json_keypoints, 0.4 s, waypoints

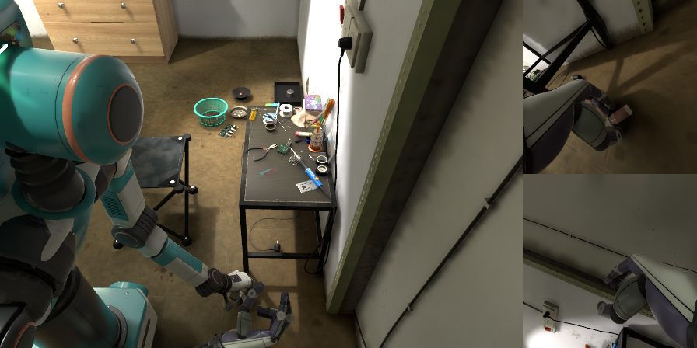R 498 -12 562, 31 85 42, 94 -34 0, 36, tips 15 22 122, 24 73 123, 7 73 123, -9 31 78, -18 32 70. L 406 231 14, 6 -6 -100, -76 -65 -1, 36, tips 15 -21 121, 24 -73 123, 6 -72 122, -9 -32 78, -18 -32 71. Camera 485 -317 1223, -2 70 -72, 100 2 0
{"right": {"points": [461.2, -114.5, 511.2, 472.0, -2.7, 562.1, 525.0, -22.2, 562.3], "thumb": [14.6, 21.7, 122.1], "index": [24.0, 73.0, 122.9], "middle": [6.7, 73.3, 122.6], "ring": [-8.9, 31.4, 78.4], "little": [-18.4, 32.3, 70.1]}, "left": {"points": [399.3, 237.9, 133.8, 384.9, 212.8, 13.9, 427.8, 249.3, 14.4], "thumb": [15.0, -21.3, 121.2], "index": [23.8, -73.3, 122.9], "middle": [6.2, -71.7, 121.7], "ring": [-8.5, -31.6, 78.2], "little": [-18.3, -32.0, 70.6]}}

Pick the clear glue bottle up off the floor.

{"right": {"points": [461.6, -114.3, 511.0, 472.4, -2.5, 561.8, 525.4, -21.9, 561.9], "thumb": [14.7, 22.1, 122.1], "index": [24.0, 72.6, 122.9], "middle": [6.7, 72.8, 122.5], "ring": [-8.7, 30.9, 77.8], "little": [-17.9, 32.8, 70.4]}, "left": {"points": [397.3, 236.6, 132.4, 391.1, 217.7, 12.8, 417.2, 239.5, 12.9], "thumb": [16.0, -36.4, 118.3], "index": [22.8, -65.6, 122.0], "middle": [6.2, -65.7, 120.8], "ring": [-8.4, -30.0, 72.8], "little": [-16.0, -30.6, 65.1]}}
